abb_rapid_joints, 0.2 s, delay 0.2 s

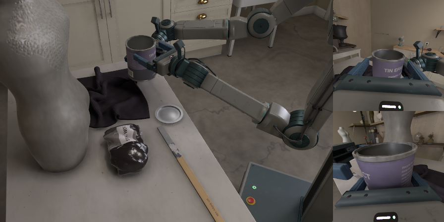R joints 43 -18 38 69 -70 86, 720 179 144, 9 98 -18, 100 -9 0, 106. L joints 6 2 103 -130 27 -44, 677 184 206, 94 -34 0, -34 -94 0, 110. Torso joints 916. Camera 247 1005 756, 30 -68 -67, -91 -41 1
T_ROB_R: MoveAbsJ [43.5,-17.6,38.4,68.6,-70.2,86.4], vmax, fine, tool0;
T_ROB_R: g_MoveTo 105.7;
T_ROB_L: MoveAbsJ [5.7,2.4,103.4,-130.1,26.9,-44.2], vmax, fine, tool0;
T_ROB_L: g_MoveTo 110.0;
Set_torso [915.7];

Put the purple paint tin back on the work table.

T_ROB_R: MoveAbsJ [43.1,-17.7,39.3,68.5,-70.5,86.8], vmax, fine, tool0;
T_ROB_R: g_MoveTo 88.0;
T_ROB_L: MoveAbsJ [11.3,-0.2,96.0,-128.9,26.1,-48.4], vmax, fine, tool0;
